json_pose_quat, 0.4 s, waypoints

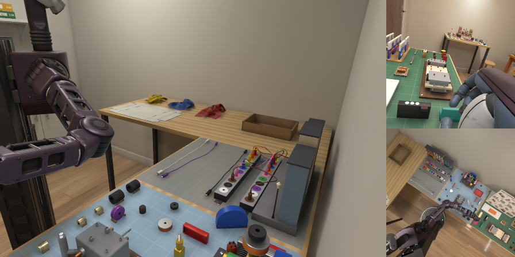R -89 -735 168, -12 -53 -84, -96 -17 24, 8, tips 14 25 90, 15 54 92, 5 36 62, -8 34 55, -18 32 50. Base. Camera 215 -1046 490, 36 86 -35, 93 -38 3
{"arm": {"position": [-0.089, -0.735, 0.168], "rotation": [0.253, 0.756, -0.591, 0.122], "gripper": 0.008, "thumb": [0.014, 0.025, 0.090], "index": [0.015, 0.054, 0.092], "middle": [0.005, 0.036, 0.062], "ring": [-0.008, 0.034, 0.055], "little": [-0.018, 0.032, 0.050]}, "base": [0.000, 0.000, 0.000]}

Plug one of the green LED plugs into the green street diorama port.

{"arm": {"position": [-0.087, -0.728, 0.097], "rotation": [0.204, 0.752, -0.604, 0.165], "gripper": 0.009, "thumb": [0.014, 0.024, 0.090], "index": [0.014, 0.054, 0.092], "middle": [0.005, 0.037, 0.062]}}
